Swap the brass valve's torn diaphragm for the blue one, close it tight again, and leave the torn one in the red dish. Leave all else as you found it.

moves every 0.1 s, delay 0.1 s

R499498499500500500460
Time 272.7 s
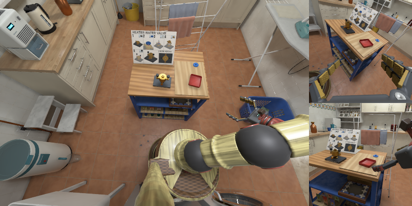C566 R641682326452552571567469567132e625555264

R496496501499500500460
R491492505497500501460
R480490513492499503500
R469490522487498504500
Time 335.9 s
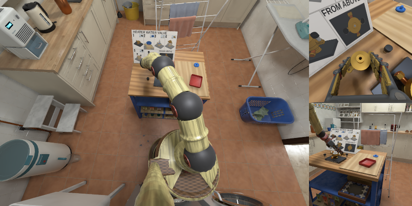C567 R514726445544576548574500433066e514603338

hold
hold
hold
hold
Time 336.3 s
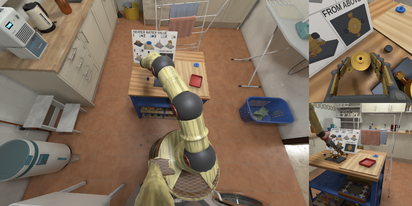C567 R514726445544576548574500433082e514603338

hold
R501497498500500500460
R501489498500500501460
R502478497500500501460
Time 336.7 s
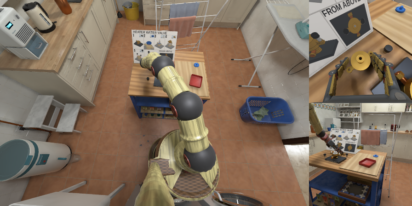C567 R514725445543577547574500433081e515602338

R503463493
R504453485500501500500
R506445473500501500460
R510445462500501499460
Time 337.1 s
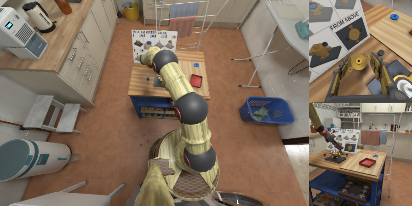C567 R515708439543577548574501433058e517586331

R513452453499500499465
R514463448
R514477449499501500500
R512488453
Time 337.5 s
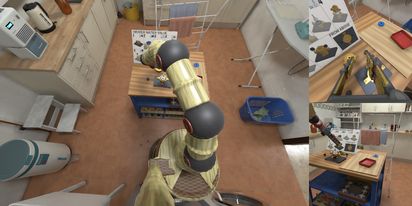C567 R520692421543576549574501433037e521566318

R510500462
R507505471
R505509482
R503508491
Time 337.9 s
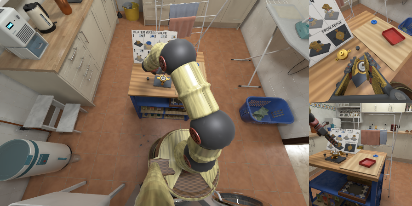C567 R523693409543576548574501433024e522562312

R502505496
hold
hold
hold
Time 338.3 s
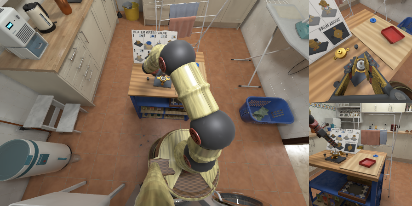C567 R523695408543576548574500432024e522563312

hold
R501499499
hold
hold
hold
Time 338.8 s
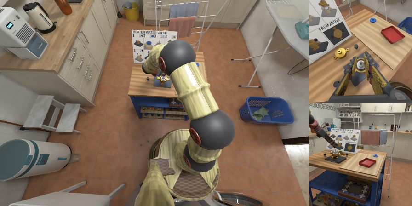C567 R523695408543576548574500432024e522563312

R502508499
R502517498
R502522498
R500518499500500500476
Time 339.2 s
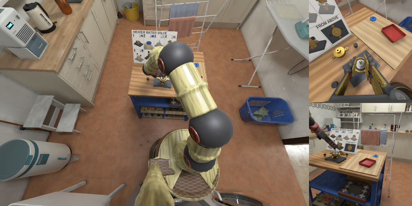C567 R523702408544576547574500432024e521567314

R500511499
R501504498
hold
hold
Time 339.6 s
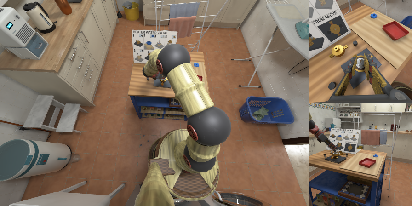C567 R523705408544576547574500432018e520569315

hold
hold
hold
hold
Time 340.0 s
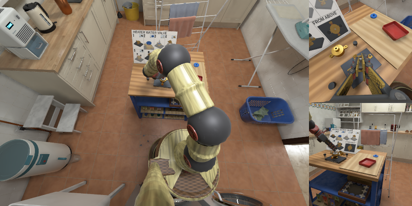C567 R523705408544576547574500432007e520569315

R501491499
R501482499
R500473498
R500472493
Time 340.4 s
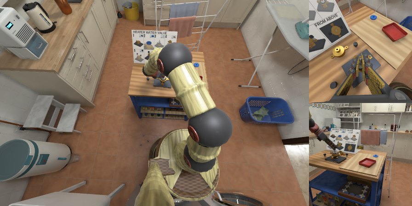C567 R523699407543576548574500432006e521565313

R497478482
R494490470
R491509459
R489525455
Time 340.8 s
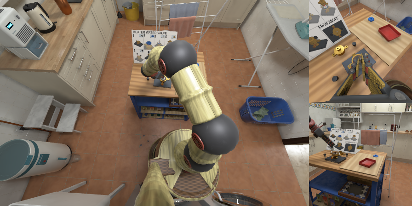C567 R520697395544576548574500432006e520560306

R491539460
R494544471
R497542482
R499535490
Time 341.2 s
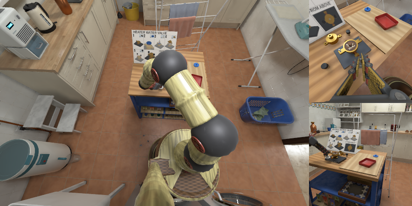C567 R517713385544576547573499432006e515569307

R500525495
R502518496
R501509499
R501504499
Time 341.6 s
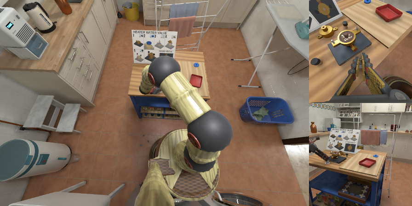C567 R517721384544576547574500432006e513576309

R501500499
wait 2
R501499499500500500512
R501498499500500500516
R501497499
hold
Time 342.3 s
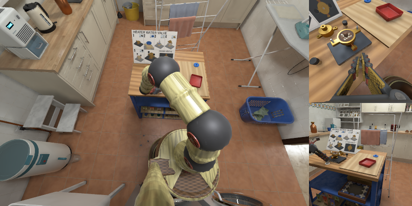C567 R517722384544576548574500432006e513576309

hold
hold
hold
R501497499500500501505
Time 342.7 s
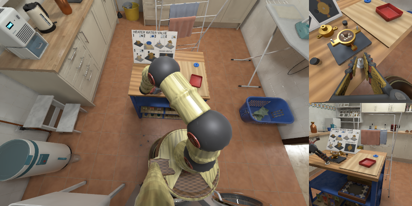C567 R517721384544576548574500432022e513575309

R501491500
R502481501
R503469507499500501500
R505460515497500502500
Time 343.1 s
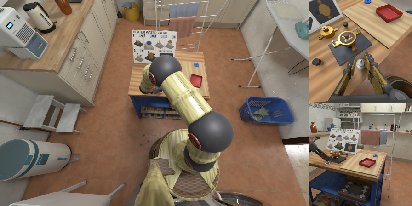C567 R518715385543577547574500432028e515570308

R508458527496500504500
R510463536495500505500
R511473539494500505500
R510483537494500505500
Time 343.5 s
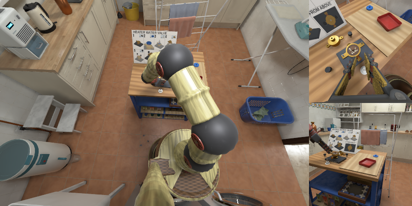C567 R520702396538582543574501433028e522561311

R508495529496500504500
R507503522498500503500
R504507511499500502500
R502506504
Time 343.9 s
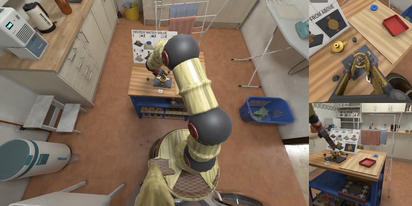C567 R523701407534586537574500432028e525562317

R501503499500500500500
R502501499
R501499499
hold
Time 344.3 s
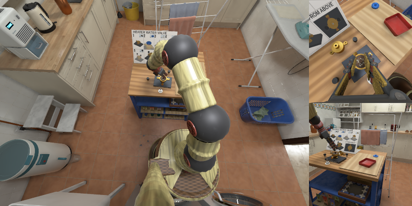C567 R523703408534587537574500432028e525563318

hold
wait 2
R501506499
R501514499
R501517498
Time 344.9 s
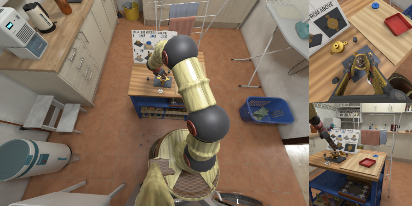C567 R523705408534587537574500432028e524565319

R501513499500500500479
R501507499
R501503499
hold
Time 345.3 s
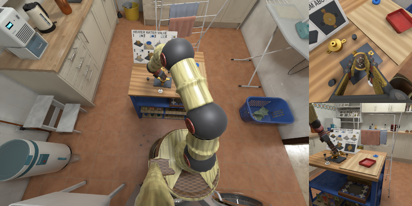C567 R523710408534587537573500432028e524568321

hold
hold
hold
hold
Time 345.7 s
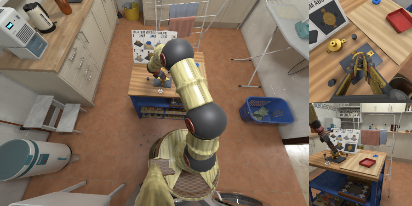C567 R523710408534587537574500432015e523568321

hold
R502491498
R504481498
R515469499
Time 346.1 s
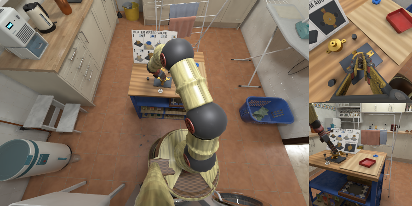C567 R523709408534587537574500432014e524566319

R529465499
R548471499
R562481498500500500500
R570492498
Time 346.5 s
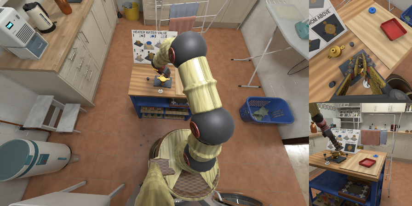C567 R541697408533587537574500432014e535557315

R571497498
R571503498
R570506498
R567510497
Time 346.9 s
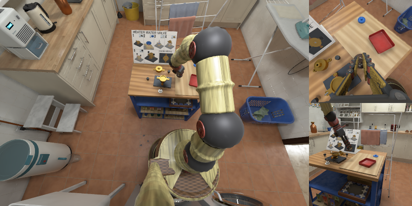C567 R566697408533587537574500433014e549556316

R563512497
R555514498
R547514498
R535514499
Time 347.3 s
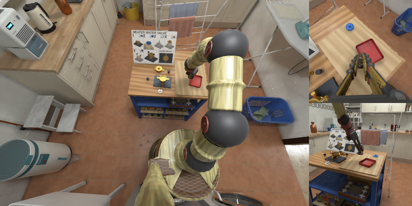C567 R590703407533587537574500433014e561560318

R525513499
R515511499
R508508499
R502504499
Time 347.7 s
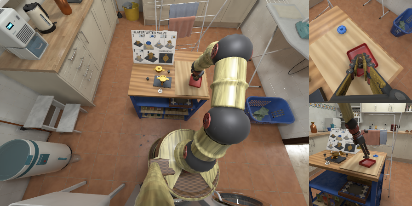C567 R600709407533587537574500432014e565565319

hold
hold
hold
hold
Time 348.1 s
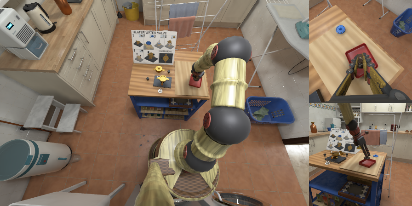C567 R600710407534587537574500432014e565566319

hold
R499499499
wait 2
R499498499
hold
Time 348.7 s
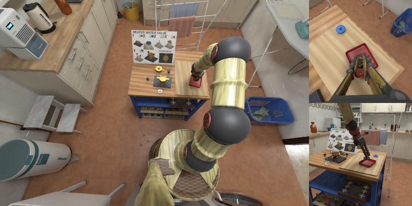C567 R600710407534587537574500432014e565566320

hold
R500506498
R501514498
R501521498
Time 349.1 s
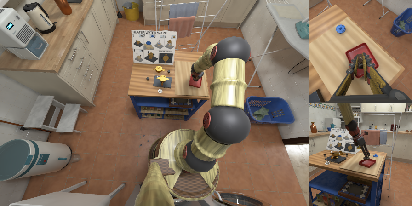C567 R600713407534587537574500432014e565568321

R500522499
R499519498
R499513499
R500507499
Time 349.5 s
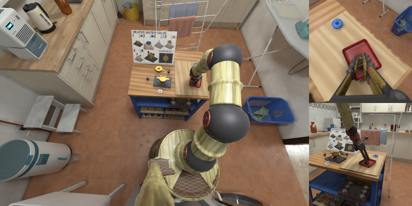C567 R600721407534587537574500432014e566575322

R500504498
hold
hold
R500498499500500500510
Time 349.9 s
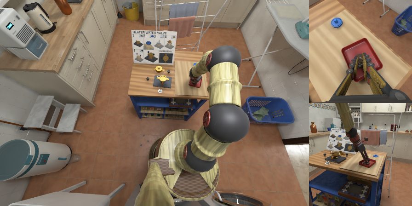C567 R600722408534587537574500432014e566576322

R500497499500500500514
hold
hold
hold
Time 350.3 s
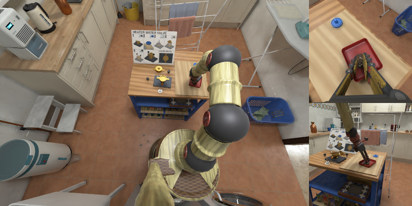C567 R600722407534587537574500433024e566576322

hold
hold
R500497499
R500490499
R500482500
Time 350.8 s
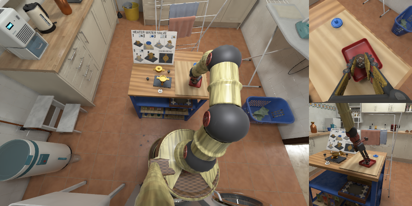C567 R600721407534587537574500432028e566575322

R501473508
R504470519
R508472537
R511478551
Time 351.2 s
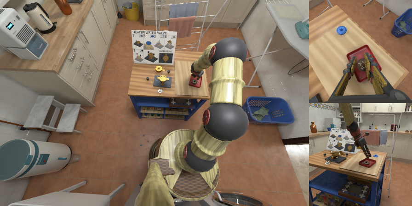C567 R601710416534586537574500432028e567568326

R512485560
R512489561
R512492558
R511495553
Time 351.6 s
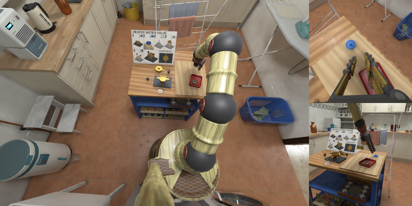C567 R606706439533587536574500432028e569575337

R509500546
R508503540
R506505531502500499500
R505507522
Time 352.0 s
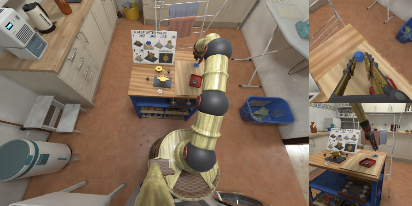C567 R609709457533587536574500432028e570588345

R503506512
R501505504
R500502501
hold
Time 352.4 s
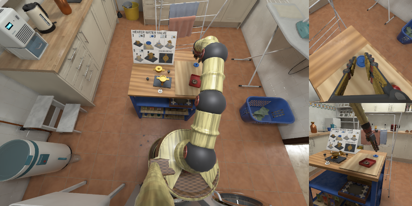C567 R610711460534587537574500432028e571593347

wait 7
R499498498
hold
hold
hold
R502504497
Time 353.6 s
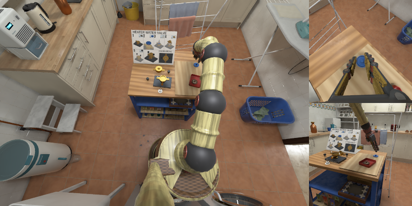C567 R610712460534587537574500432028e571593347

R503512496
R503519496
R501521498
R500517498
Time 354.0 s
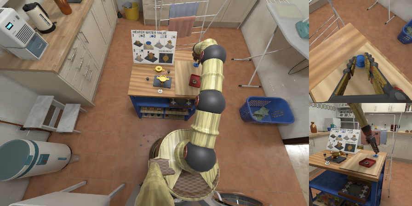C567 R611719459534587537574500432028e571598348

R499513498500500500479
R500506498
hold
R500499499
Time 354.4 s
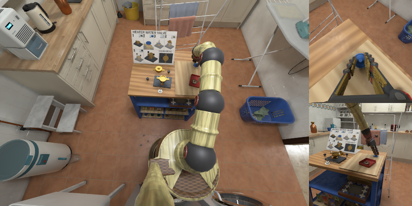C567 R611723459534587537574500432026e572601349

R499499499
hold
hold
hold
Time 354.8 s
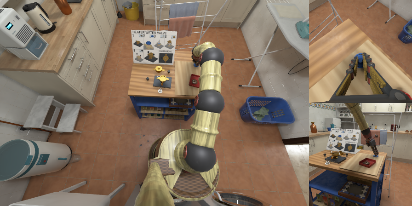C567 R611723459534587537574500432015e572601349

hold
R498490498
R494481495
R483470489
